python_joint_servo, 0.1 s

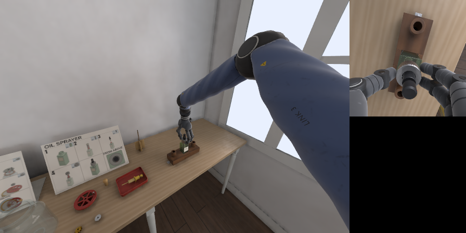R joints 121 -13 -143 74 -36 43 -57, 864 187 159, 0 -1 -100, -47 -88 0, 43, tips 0 -33 176, 15 33 177, -15 32 178. Torso joints 719. Base. Camera 145 28 716, 85 28 -44, 31 -95 0
arm.servo_j([2.104, -0.230, -2.497, 1.297, -0.627, 0.745, -0.998])
arm.gripper.move(0.043)
arm.move_thumb(0.000, -0.033, 0.176)
arm.move_index(0.015, 0.033, 0.177)
arm.move_middle(-0.015, 0.032, 0.178)
torso.move(0.719)
base.move(0.000, 0.000, 0.000)

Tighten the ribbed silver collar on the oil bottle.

arm.servo_j([2.104, -0.230, -2.496, 1.297, -0.628, 0.744, -0.996])
arm.gripper.move(0.035)
arm.move_thumb(0.000, -0.031, 0.175)
arm.move_index(0.015, 0.031, 0.177)
arm.move_middle(-0.015, 0.030, 0.178)
